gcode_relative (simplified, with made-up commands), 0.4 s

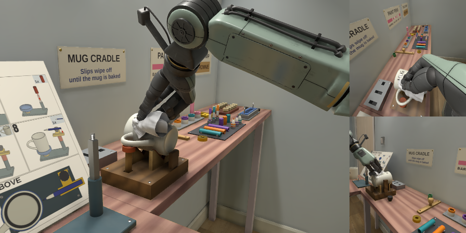R 497 -377 162, 59 -27 -76, -61 -77 -20, 0, tips 20 47 150, 31 57 149, 9 63 152, -14 52 67. Base. Camera 513 215 299, -13 -96 -23, -99 13 3

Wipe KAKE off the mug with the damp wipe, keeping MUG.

G91 G1 X2.6 Y2.6 Z-1.6 A-1.2 B1.1 C-0.1 S0.0
M100 (thumb) 0.2 -0.2 0.0
M100 (index) -0.5 -0.7 0.1
M100 (middle) -0.6 0.0 0.1
